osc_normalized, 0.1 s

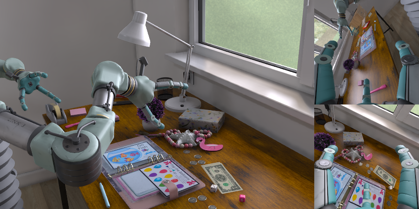R 540 -474 229, 85 -15 -51, -30 -93 -22, 142, tips 0 -82 147, 71 41 147, -71 41 147. L 464 48 177, -13 -96 -27, -89 23 -39, 142, tips 0 82 147, 71 -41 147, -71 -41 147. Camera -302 -1094 630, 74 57 -37, 60 -80 -5

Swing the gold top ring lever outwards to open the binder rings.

[0.072, -0.004, -0.083, 0.054, 0.074, -0.059, -1.00, 0.000, 0.000, 0.000, 0.000, 0.000, 0.000, 0.000, 0.000, 0.000, 0.000, 0.000, 0.000, 0.000, 0.000, 0.000, -1.00, 0.000, 0.000, 0.000, 0.000, 0.000, 0.000, 0.000, 0.000, 0.000]
